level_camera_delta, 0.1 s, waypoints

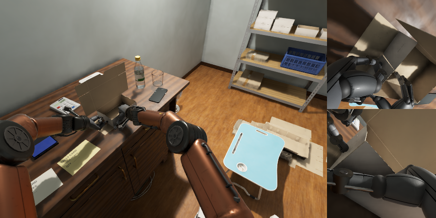R -225 629 649, -26 91 33, -56 -42 71, 50, tips 87 -15 61, 17 48 106, 3 47 104, -11 48 102. L -285 561 584, 59 0 81, 0 -100 0, 0, tips 28 -65 79, 24 -92 102, 5 -34 54, -8 -32 50. Camera 637, 0 66 75, 100 0 0

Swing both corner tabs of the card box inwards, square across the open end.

R501506499498501499499t500499500i499496499m502503504r500500500 L490500490500500500500t500500501i500500500m500500500r500501501
